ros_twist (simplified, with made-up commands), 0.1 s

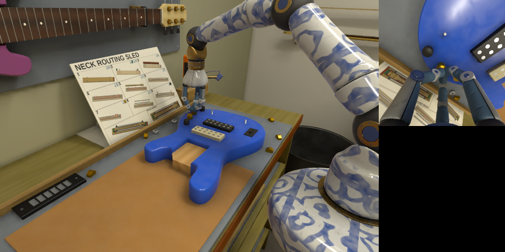R 609 -195 89, 0 0 -100, -28 96 0, 0, tips 0 -1 142, 6 9 148, -8 8 147. Base. Camera 139 558 459, 49 -75 -45, -83 -56 3

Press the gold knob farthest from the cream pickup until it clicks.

twist: {linear: {x: -0.010, y: -0.052, z: 0.089}, angular: {x: 0.00, y: 0.00, z: 0.00}}
gripper: {position: 0.000}
thumb: {thumb_x: 0.000, thumb_y: 0.000, thumb_z: 0.000}
index: {index_x: 0.000, index_y: 0.000, index_z: 0.000}
middle: {middle_x: 0.000, middle_y: 0.000, middle_z: 0.000}
cmd_vel: {linear: {x: 0.000, y: 0.000}, angular: {z: 0.00}}
